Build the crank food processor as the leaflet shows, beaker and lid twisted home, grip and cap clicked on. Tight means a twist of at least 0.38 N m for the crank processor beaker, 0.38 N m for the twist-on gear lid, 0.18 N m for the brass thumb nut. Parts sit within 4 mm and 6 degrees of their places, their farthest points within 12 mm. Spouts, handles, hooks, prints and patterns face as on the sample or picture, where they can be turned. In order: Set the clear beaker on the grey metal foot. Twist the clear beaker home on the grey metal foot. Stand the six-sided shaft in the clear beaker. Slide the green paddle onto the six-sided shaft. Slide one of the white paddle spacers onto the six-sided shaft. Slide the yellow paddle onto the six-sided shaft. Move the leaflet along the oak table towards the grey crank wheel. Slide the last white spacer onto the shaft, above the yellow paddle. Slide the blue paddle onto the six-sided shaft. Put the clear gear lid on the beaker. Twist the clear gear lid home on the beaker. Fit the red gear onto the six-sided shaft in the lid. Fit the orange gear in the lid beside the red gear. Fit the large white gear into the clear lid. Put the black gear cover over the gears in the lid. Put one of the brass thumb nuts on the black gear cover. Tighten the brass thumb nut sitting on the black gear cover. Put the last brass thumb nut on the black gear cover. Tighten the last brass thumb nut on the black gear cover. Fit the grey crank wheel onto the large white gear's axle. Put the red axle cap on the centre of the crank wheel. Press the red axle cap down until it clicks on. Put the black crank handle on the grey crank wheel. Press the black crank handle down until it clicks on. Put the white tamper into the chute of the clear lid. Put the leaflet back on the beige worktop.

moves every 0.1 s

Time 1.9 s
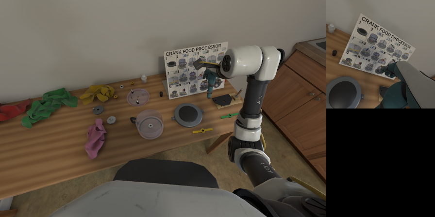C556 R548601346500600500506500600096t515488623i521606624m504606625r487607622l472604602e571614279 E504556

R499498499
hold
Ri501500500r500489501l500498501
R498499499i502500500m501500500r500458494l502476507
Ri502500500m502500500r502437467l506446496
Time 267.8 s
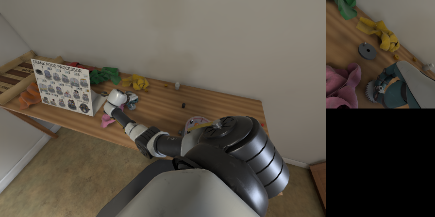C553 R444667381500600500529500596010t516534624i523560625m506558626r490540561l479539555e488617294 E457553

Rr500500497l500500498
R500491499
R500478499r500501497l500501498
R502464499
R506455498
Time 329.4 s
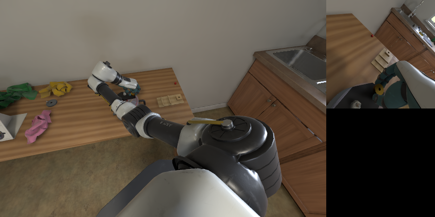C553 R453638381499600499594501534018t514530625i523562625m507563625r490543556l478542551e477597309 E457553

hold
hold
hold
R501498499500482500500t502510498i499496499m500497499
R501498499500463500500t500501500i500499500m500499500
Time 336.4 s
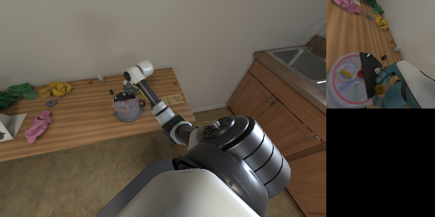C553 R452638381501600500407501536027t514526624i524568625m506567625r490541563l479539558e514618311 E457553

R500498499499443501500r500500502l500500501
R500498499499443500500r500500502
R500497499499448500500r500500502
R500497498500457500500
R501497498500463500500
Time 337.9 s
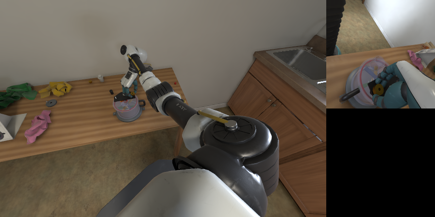C553 R452638381500600500432500426021t515528625i524565625m506565625r490540566l479539559e498590329 E457553

R500498497500508500500t500499500i500495500m500496500
R500499498500519500500i500499500m500495500
R500499498500531500500t501505499i500499500m500499500
R501498498500540500500t502512497i499498499m500499499r500501499l500500499
R501498498501547500500t503517495i499494498m499496497r500500497l501500497
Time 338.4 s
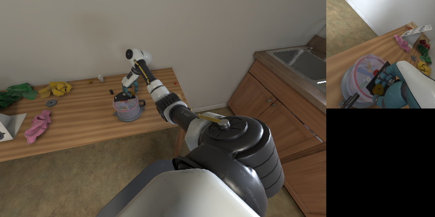C553 R452638381501600500409501459020t514529625i524563626m507563626r490540565l479539559e508603324 E457553

R500498497501553500500t503517496i499493498m499493497
R499498497500556501500t503515496r500500497l501501497
R499498498500557501500r500500497l500500498
R499498498500557500500r500500497l500500498
R499498498501557500500r500500497l500500498
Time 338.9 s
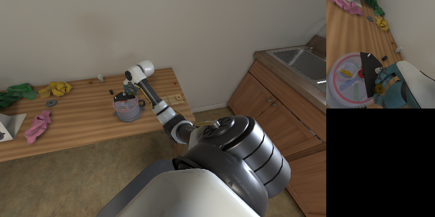C553 R452638381500600499414500552018t513530624i524563626m506564625r490540561l479540555e513620308 E457553

R499498498501558499500
R499498498500557499500r500501497l500501498
R499498499500558499500
R499498499500558499500
R499498499500557498500i498492497m500493497r499501499l500501499
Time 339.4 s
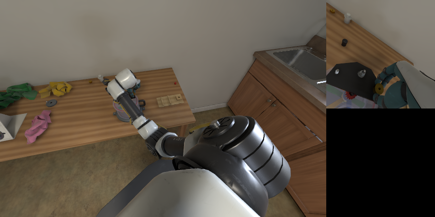C553 R453638381499600499499501600018t514530624i524563626m506563625r490541557l479541552e495620295 E457553

R499498499500557498500
R499498499500557499500
R499497499500556499500r500502499l500500499
R500497499500552499500
R500497499500548499500
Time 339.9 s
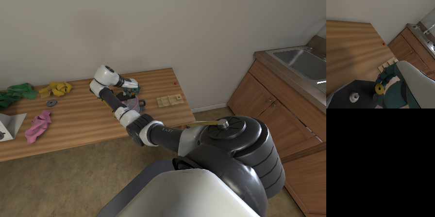C553 R452638381499600500583501556018t514530624i523563625m506563625r490543556l478542551e479604304 E457553

R501497498500535499500
R501497498500517500500
hold
R501497498500500500500
hold
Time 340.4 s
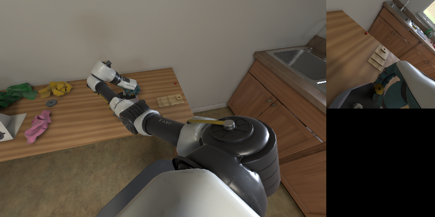C553 R453638381500600500596500528018t514530624i523563625m506562625r490543556l478541551e476596309 E457553

hold
R500497499500481500500t502510497i500495498m500496498
R500497499500462500500t500503500i500498500m500499500
R500497498501450500500t500499500i500501500m500501500
R500498499501446500500t499497500i500503500m500504500
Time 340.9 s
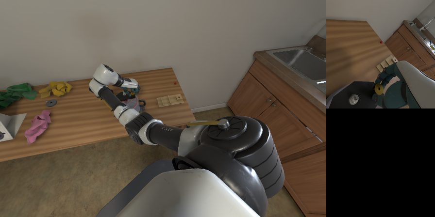C553 R453638381500600500576501565020t515529625i524564625m506563625r490543556l478541551e481607302 E457553

R500499499500443500500t500497500i500503500
R500499499500442500500
R500498498501442500500r500499502l500499501
R500498498501442500500m500501500r500500504l501497503
R500498498500442500500r500499504l501498505
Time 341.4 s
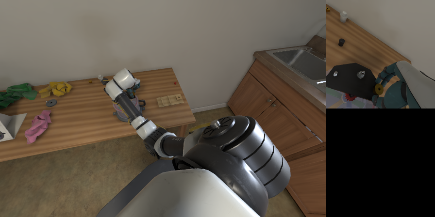C553 R452638381500600500484500599026t515526625i524567625m506566625r490542558l478540552e497621296 E457553

R500499498500442500500r500498506
R500499498500441500500r500498505
R500499498499442500500r500500503l500500502
R500497499499442500500r500500502
R500498499499442501500r500500502l500500502
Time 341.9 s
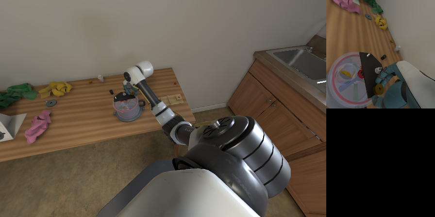C553 R452638381501600501407501537026t515526625i524567625m506567625r490541564l478539557e514618311 E457553

R500498499499442501500
R500498498499444500500l501500502
R500497498499448500500
R500497498499457500500
R500497498500462500500
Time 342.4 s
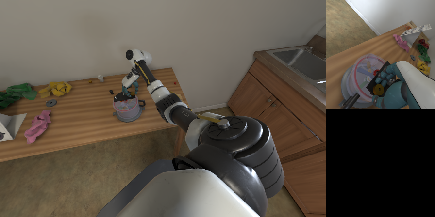C553 R452638381500600500415500447026t515526625i524567625m506567625r490541566l479539559e505600326 E457553

R500498498500469500500
R500497498500481500500
hold
R501498498
hold
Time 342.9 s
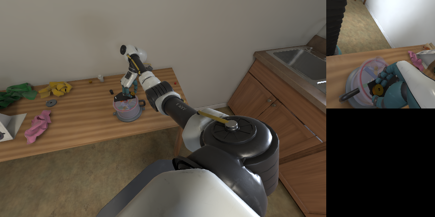C553 R452638381500600500434500425026t515526625i524567625m506567625r490541566l479539559e497590329 E457553

hold
hold
R500498498500502500500t500507499i500495500m500496500
R500498498500503500500
R501498498500505500500t500506500i500495500m500496500
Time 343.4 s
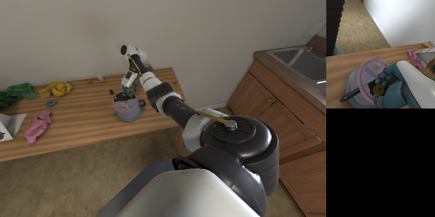C553 R452638381500600500432500426020t514529624i524564626m506564625r490541566l479539559e498591329 E457553

R500498498500508500500t501500500i500499500m500496500
R500499498501520500500t501502500i500498500m501500500
R500499498500532500500t501507498i499495499m500498499r500500499
R501499497500541500500t502514496i499493498m500496498r500500497l500500498
R501498498500549500500t503517495i499492497m499494497l501500497
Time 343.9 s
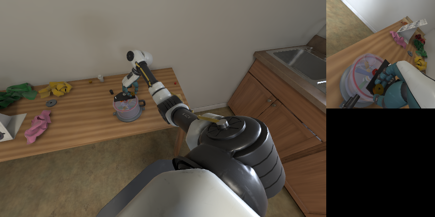C553 R452638381501600500405501468018t513530624i524563626m506563625r490541564l479539558e508604324 E457553

R500498497500554500500r500500497
R499498497500556501500t504515496i499491498m500493498r500500497l501501497
R499498497501557501500t505515496
R499498498501558500500r500500497l500500498
R499498498500557500500l500500498
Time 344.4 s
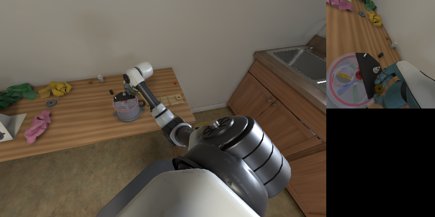C553 R452638381500600500422500562017t513531624i525563626m507563625r490541560l479540554e512620307 E457553

R499498498500557499500i498491497m499493497r500501497l500500498
R499498498500558499500
R499498498500557499500r500501498l500501498
R499498498500557499500
R499498498500557498500t505515496i498491497r499501498
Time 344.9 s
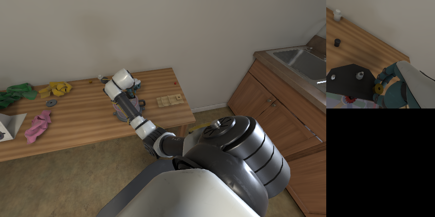C553 R452638381499600499511501599017t514531624i525563626m506562625r490542557l479541551e494620295 E457553

R499498498500557498500
R499498498500558499500r499501499l500501499
R499498499500556499500
R499497499500552499500
R499497499500547499500
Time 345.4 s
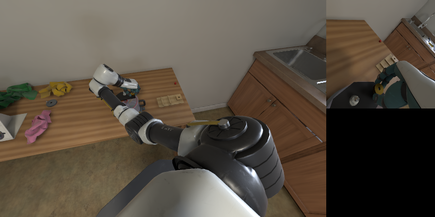C553 R452638381499600501588501548017t515530625i524563626m506562625r489543556l478542550e479604304 E457553

R500497499499534499500
R500497499499516499500
hold
hold
R500497499500481500500t503510497i499494498m500497499
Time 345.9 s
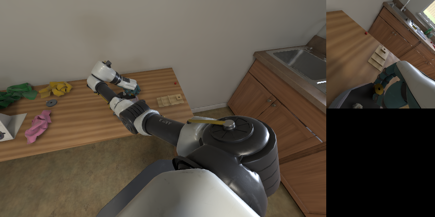C553 R452638381500600500595500530017t514530625i524563626m506562625r489543556l478542550e476595309 E457553

R500497499500462500500t500502500i500499500m500499500
R500498498500450500500t500498500i500501500m500502500
R499498498500445499500t500497500i500503500m500504500
R499498498501442499500t500496500i500504500m500505500
R500498498501442500500t500497500m500503500
